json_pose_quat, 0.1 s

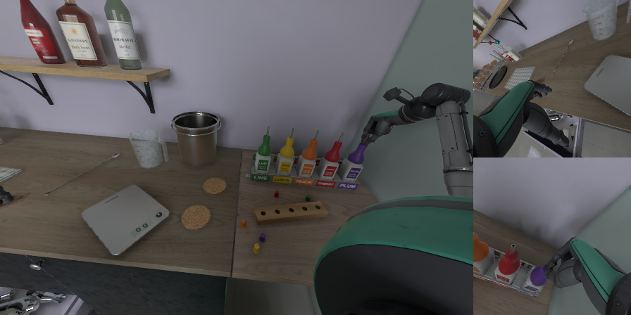R 279 -763 214, 13 9 -99, 71 -71 3, 0, tips 15 37 123, 16 56 125, 7 45 63, -10 42 56, -22 42 51. L 572 207 154, 0 0 -100, -100 0 0, 96, tips 15 12 123, 21 -106 124, 4 -106 125, -13 -107 122, -28 -104 102. Base. Head -36 29. Camera 121 -53 474, 66 -51 -56, -58 -81 6
{"right": {"position": [0.279, -0.763, 0.214], "rotation": [0.017, -0.920, -0.383, -0.079], "gripper": 0.000, "thumb": [0.015, 0.037, 0.123], "index": [0.016, 0.056, 0.125], "middle": [0.007, 0.045, 0.063], "ring": [-0.010, 0.042, 0.056], "little": [-0.022, 0.042, 0.051]}, "left": {"position": [0.572, 0.207, 0.154], "rotation": [0.000, 0.707, -0.707, -0.001], "gripper": 0.096, "thumb": [0.015, 0.012, 0.123], "index": [0.021, -0.106, 0.124], "middle": [0.004, -0.106, 0.125], "ring": [-0.013, -0.107, 0.122], "little": [-0.028, -0.104, 0.102]}, "base": [0.000, 0.000, 0.000], "head": [-0.623, 0.504]}

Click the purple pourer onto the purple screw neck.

{"right": {"position": [0.279, -0.762, 0.214], "thumb": [0.016, 0.047, 0.120], "index": [0.018, 0.045, 0.121]}, "left": {"position": [0.572, 0.207, 0.153]}}
